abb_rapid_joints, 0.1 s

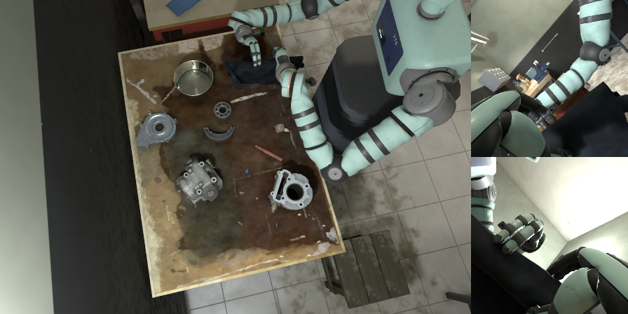R joints 40 17 -8 73 154 -96 -53, 498 -39 180, -11 92 -37, -4 37 93, 43, tips 13 11 105, 18 65 105, 4 67 106. L joints 53 35 -42 115 91 -65 4, 420 -45 176, 5 -37 -93, -11 92 -37, 36, tips 13 -13 105, 18 -62 106, 4 -61 105. Torso joints 209. Base. Camera 633 538 1145, -3 -26 -97, -100 10 1
T_ROB_R: MoveAbsJ [40.0,16.9,-8.0,73.2,153.7,-96.2,-53.2], vmax, fine, tool0;
T_ROB_R: g_MoveTo 42.5;
T_ROB_R: Set_thumb [13.0,10.8,104.8];
T_ROB_R: Set_index [18.0,65.1,105.2];
T_ROB_R: Set_middle [3.7,66.9,105.6];
T_ROB_L: MoveAbsJ [53.1,35.4,-41.7,115.2,90.7,-64.7,3.8], vmax, fine, tool0;
T_ROB_L: g_MoveTo 36.5;
T_ROB_L: Set_thumb [12.7,-12.6,104.8];
T_ROB_L: Set_index [17.7,-62.1,105.6];
T_ROB_L: Set_middle [3.7,-61.1,105.4];
Set_torso [209.2];
Set_base [0.0,0.0,0.0];

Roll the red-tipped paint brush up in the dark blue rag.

T_ROB_R: g_MoveTo 27.5;
T_ROB_R: Set_thumb [14.9,39.3,97.7];
T_ROB_R: Set_index [17.1,48.2,101.4];
T_ROB_R: Set_middle [3.8,56.2,103.3];
T_ROB_L: g_MoveTo 26.8;
T_ROB_L: Set_thumb [12.7,-17.6,104.8];
T_ROB_L: Set_index [17.7,-56.1,105.6];
T_ROB_L: Set_middle [3.7,-56.1,105.4];
